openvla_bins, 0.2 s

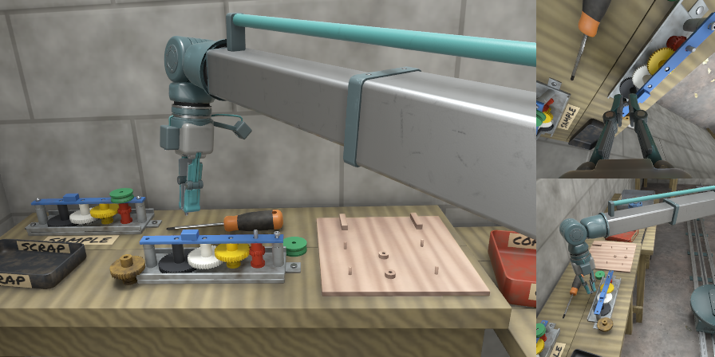R -131 38 730, -7 97 23, 54 22 -81, 9. Base. Camera 381, -5 -94 -35

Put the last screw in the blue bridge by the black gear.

110 130 121 119 73 112 17 128 128 128
